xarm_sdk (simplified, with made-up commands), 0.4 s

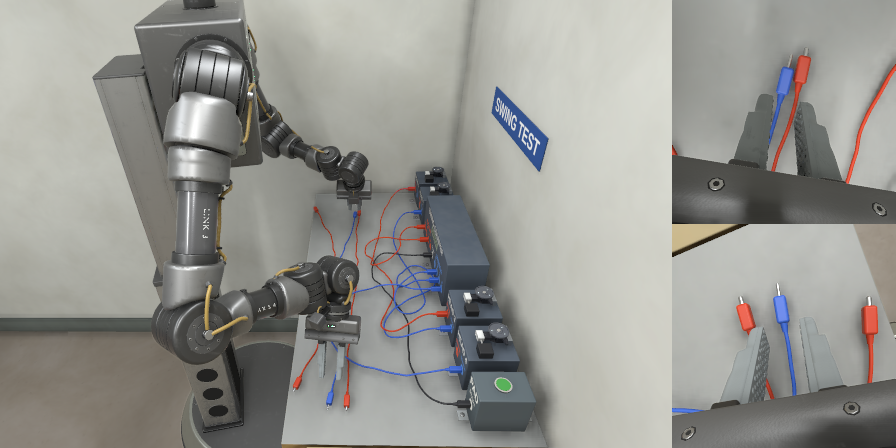R 216 -400 836, -17 -47 -87, -94 35 0, 26. L 410 234 839, 11 41 -91, 97 -26 0, 19. Base. Camera 147 -963 1590, 13 82 -56, 98 -18 -3
right.set_servo_cartesian([216.4, -400.1, 835.8, -179.9, -29.8, -110.2])
right.set_gripper_position(200)
left.set_servo_cartesian([409.5, 234.5, 838.9, -179.8, -25.1, 75.0])
left.set_gripper_position(146)
base.move(0.0, 0.0, 0.0)

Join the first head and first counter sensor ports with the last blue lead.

right.set_servo_cartesian([216.6, -400.2, 835.9, -179.9, -29.8, -110.2])
left.set_servo_cartesian([404.1, 232.7, 818.2, -179.9, -21.1, 73.5])
left.set_gripper_position(100)
base.move(-0.1, 0.0, 0.0)
